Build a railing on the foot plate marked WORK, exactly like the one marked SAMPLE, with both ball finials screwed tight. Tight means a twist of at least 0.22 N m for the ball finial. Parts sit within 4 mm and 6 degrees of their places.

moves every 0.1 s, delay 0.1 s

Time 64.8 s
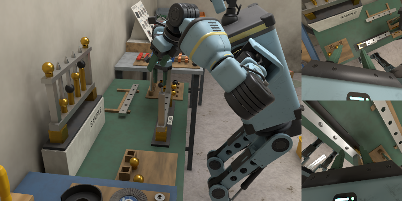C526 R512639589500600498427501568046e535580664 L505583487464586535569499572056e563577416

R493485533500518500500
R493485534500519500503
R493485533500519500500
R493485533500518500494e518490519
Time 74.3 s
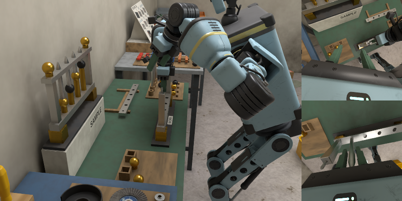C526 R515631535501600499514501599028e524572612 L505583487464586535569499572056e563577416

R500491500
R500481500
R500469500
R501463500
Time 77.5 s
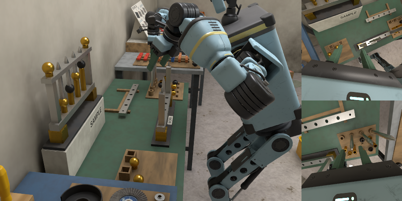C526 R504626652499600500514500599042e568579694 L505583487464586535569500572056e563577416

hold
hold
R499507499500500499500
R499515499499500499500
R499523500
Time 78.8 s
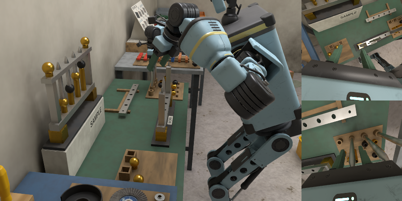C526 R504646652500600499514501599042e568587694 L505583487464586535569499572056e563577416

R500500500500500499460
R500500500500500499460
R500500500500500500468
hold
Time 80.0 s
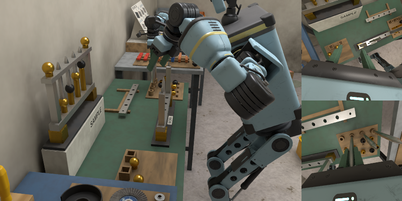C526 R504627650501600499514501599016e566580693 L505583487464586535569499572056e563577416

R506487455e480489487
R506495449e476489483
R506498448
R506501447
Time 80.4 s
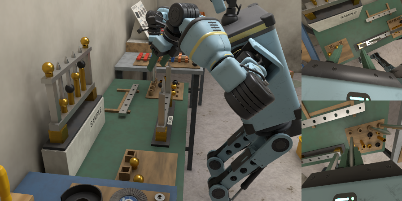C526 R506622631501600500514500599016e556576686 L505582487464586535569500572056e564577416

R507501447
R506499447
R506500448e472491468
R507500448
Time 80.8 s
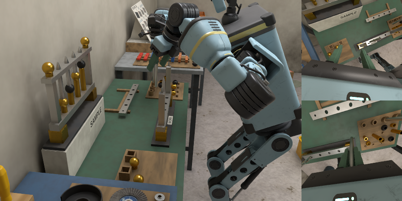C526 R509622607502600499514501599016e543573674 L505583487464586535569500572056e563577416

R507500447
R506500447
R506500447
R506500447e480495455
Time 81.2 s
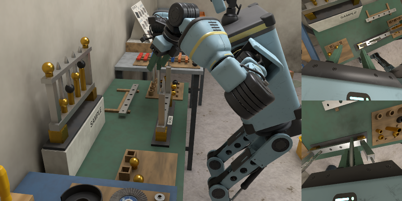C526 R512622584502600499514500599016e532572656 L505583487464586535569500572056e563577416

R506500448e483494453
R506500449e486496453
R507500452e490496457
R505499463
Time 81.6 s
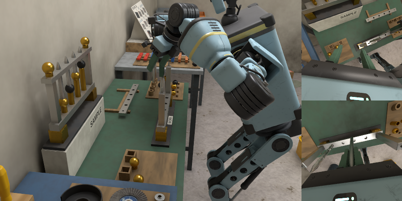C526 R515622561502600499514500599016e526569635 L505583487464587535569499572056e563578416

R503499476500500499500
R501500489
hold
hold
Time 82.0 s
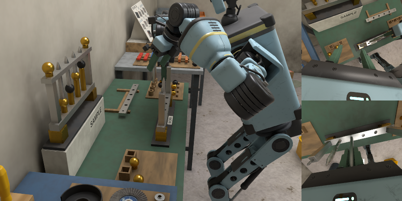C526 R516622552503600499514500599016e525569629 L505583487464586535569499572056e563578416

hold
hold
R501502500
R502504499
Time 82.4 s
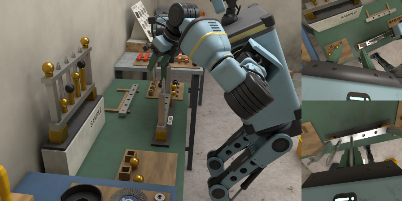C526 R516623552503600499514500599016e525570629 L505583487464586535569499572056e563578416

R502505499
R502505499
R502505499
R501506499
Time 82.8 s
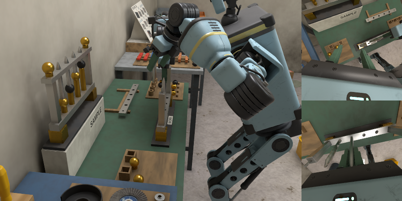C526 R517625552503600499514500599016e525571629 L505583487464586535569499572056e563578416

R500506500
R500505500
R500505500
R500505500
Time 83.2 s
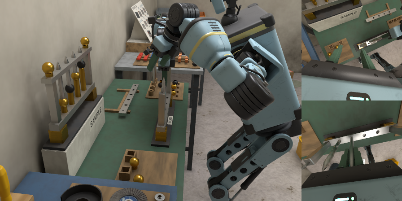C526 R517628552503600499514500599016e524572629 L505583487464586535569499572056e563578416

R500505500
R500505500
R500506500
R500506500
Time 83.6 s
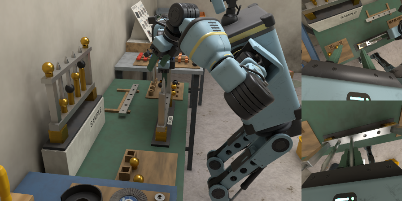C526 R517630552503600499514500599016e524574629 L505583487464586535569499572056e563578416

R500505500
R499505500
hold
hold
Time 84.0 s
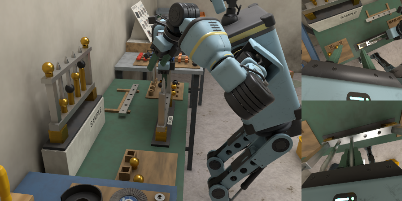C526 R517631552503600499514500599016e524574629 L505583487464586535569500572056e563578416

R500500500
hold
hold
hold
hold
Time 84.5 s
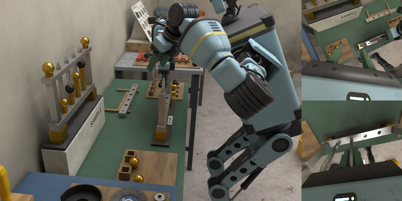C526 R517631552503600499514500599016e524574629 L505583487464586535569499572056e563578416

hold
R499500500500500500515
R500500500500500500512
hold
R500500500
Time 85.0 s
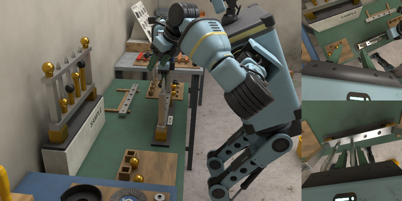C526 R517631552503600499514500599028e524574629 L505583487464586535569499572056e563578416

R500496500
R500489500
R500477500
R500466500
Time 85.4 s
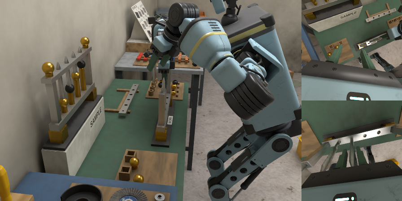C526 R517627552503600499514500599028e524572629 L505583487464586535569499572056e563578416

R501464500
R501470500
R500475503
R499477508
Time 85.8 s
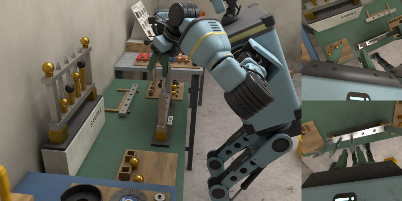C526 R517613552503600499514500599028e526565629 L505583487464586535569499572056e563578416

R499483519500500501505e505490517
R497493534e507495533
R496502544
R495507549
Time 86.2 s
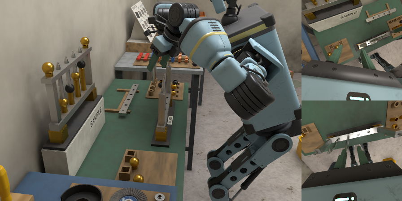C526 R516608563502600499514501599033e529563641 L505583487464586535569499572056e563578416

R495508550
R495509551
R495509551
R496509550e522509542
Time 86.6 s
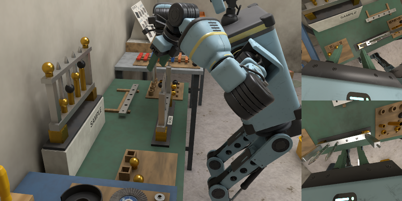C526 R514611585502600499514501599033e536569661 L505583487464586535569499572056e563578416

R496509550500500500505e525507540
R495509551
R495509551501500500504
R496509550
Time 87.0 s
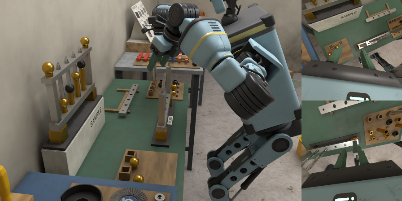C526 R512615607501600499514501599033e547573678 L505583487464586535569499572056e563578416

R495509550
R495509550
R495509550
R496509550e530506521
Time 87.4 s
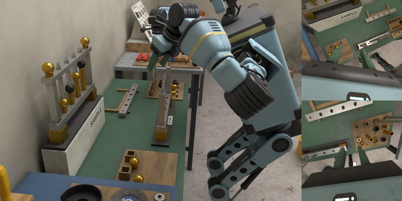C526 R510619630501600499514501599037e560579689 L505583487464586535569499572056e563578416

R496509550500501501504e528504517
R495508550
R495509550
R495509548
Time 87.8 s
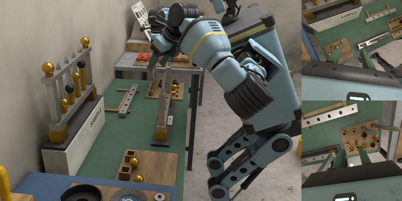C526 R508623652500600499515501599041e572581696 L505583487464586535569499572056e563578416

R496507541
R498505528
R498502516501500500505
hold
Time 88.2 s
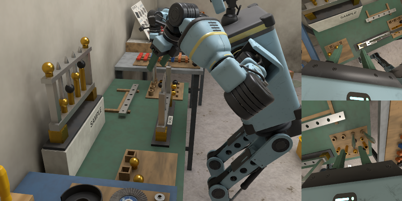C526 R506626668500600499515501599041e576583698 L505583487464586535569499572056e563578416

hold
R500500500500500500497
hold
hold
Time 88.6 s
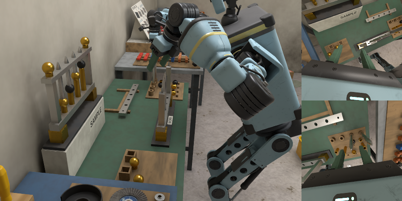C526 R506626668500600500515500599046e576583698 L505583487464586535569499572056e563578416

R500500499500500500507
hold
hold
hold
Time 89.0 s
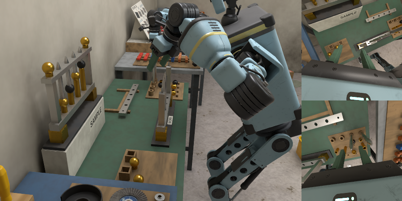C526 R506626668500600500515500599043e576583698 L505583487464586535569499572056e563578416

hold
R500508500
R499516500
R499522500499499500500
R499526500e502505501
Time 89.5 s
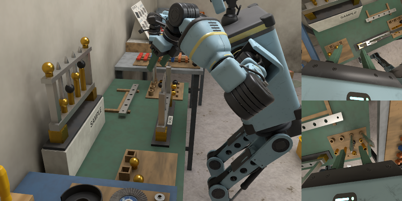C526 R506634668500600499514501599043e577585698 L505583487464586535569499572056e563578416

R499528500e502505501
R499526500e500506500
R500522500
R500517500
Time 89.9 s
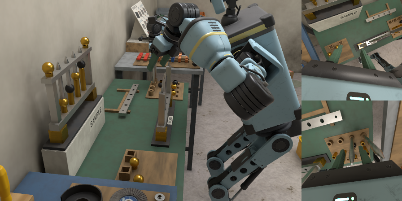C526 R506643668500600499514501599043e577587698 L505583487464586535569500572056e563578416

R500510500
R500503500
hold
R500499500500500500460
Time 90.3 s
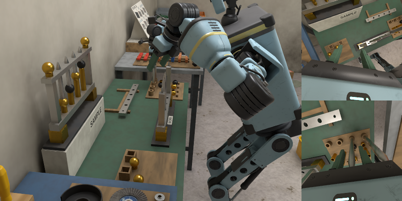C526 R506646668500600499514501599043e577588698 L505583487464586535569499572056e563578416

R500500500500500500460
R500500500500500500463
hold
hold
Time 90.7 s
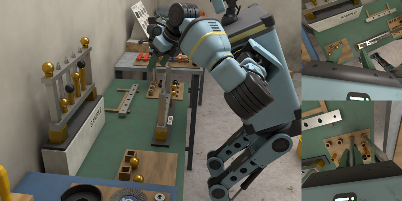C526 R506646668500600499514501599016e577588698 L505583487464586535569499572056e563578416

hold
R500498500
R500492500
R500483500
R500472500
R500466498
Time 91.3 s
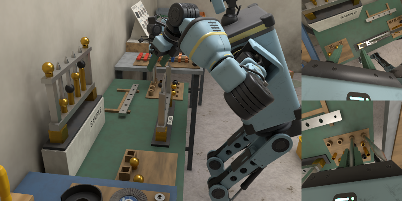C526 R506641668500600499514501599016e577586698 L505583487464586535569499572056e563578416

R500469490
R499477479
R497486464e482492492
R496493452e475493488
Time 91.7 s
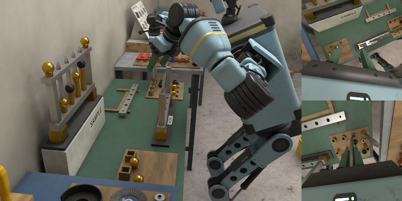C526 R505629662500600499514501599016e572583696 L505583487464586535569500572056e563578416

R496496447e471496485
R496496447e470496483
R497496448e469496480
R497496448500500500500e469495478
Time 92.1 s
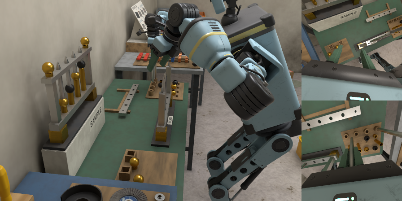C526 R504627639500600499514501599016e559581689 L505583487464587535569499572056e563578416

R498497448e469493475
R500496447
R503496447
R506497448
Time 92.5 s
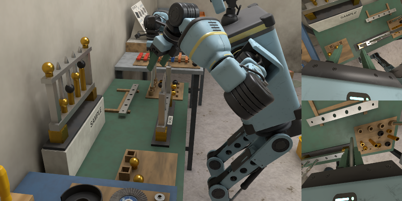C526 R503625615501600499514501599016e545578677 L505583487464586535569499572056e563578416

R509497449
R512496449
R515496450e479492466
R518497451e481492465
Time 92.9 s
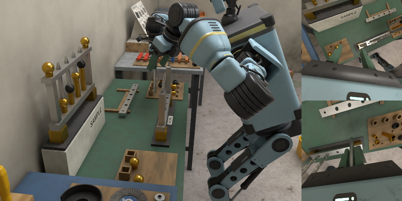C526 R508624593501600499514501599016e535576662 L505583487464587535569500572056e563577416

R521497453e483492464
R522498457
R517498468
R512498480
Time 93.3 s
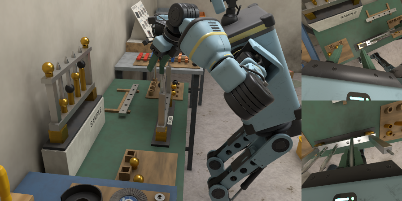C526 R517623573501600499514501599016e529574648 L505583487464586535569499572056e563578416

R506499491
hold
R500500500
hold
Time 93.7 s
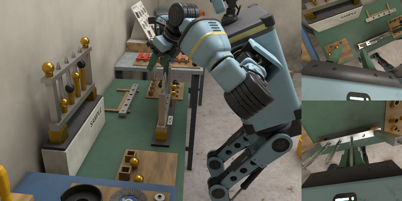C526 R519622569502600499514501599016e528573646 L505583487464586535569499572056e563578416

hold
R500502500
R501504499
R501506499
R501506499
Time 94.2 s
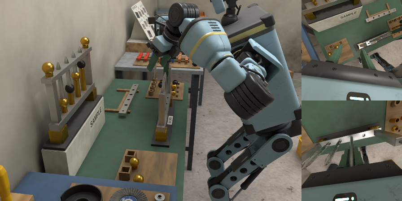C526 R519624569502600499514501599016e528574646 L505583487464586535569499572056e563578416

R501505499
R501505499
R500505500
R500506500
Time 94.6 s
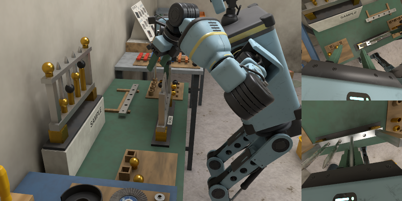C526 R520626569502600499514501599016e527576646 L505583487464586535569499572056e563578416

R500506500
R500505500
R500505500
R500505500
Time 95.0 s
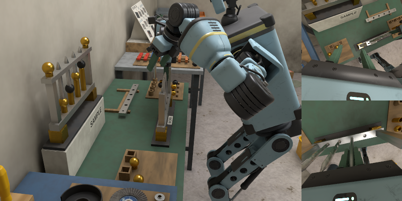C526 R520629569502600499514501599016e527577646 L505583487464586535569499572056e563578416

R500505500
R500505500
R500506500
R500505500
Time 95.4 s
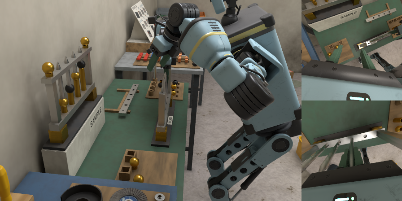C526 R520631569502600499514501599016e527578646 L505583487464586535569499572056e563578416

R500505500
hold
R499500500
hold
R500500500
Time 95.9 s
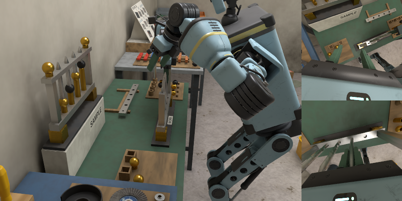C526 R520631569502600499514501599016e527579646 L505583487464586535569499572056e563578416

hold
hold
hold
R500500500500500500514
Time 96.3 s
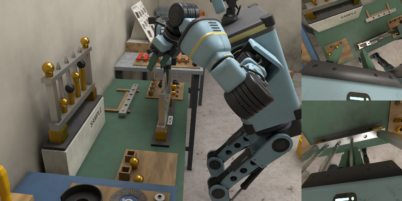C526 R520631569501600499514501599016e527578646 L505583487464586535569499572056e563578416

R500500500500500500512
hold
R500495500
R500488500
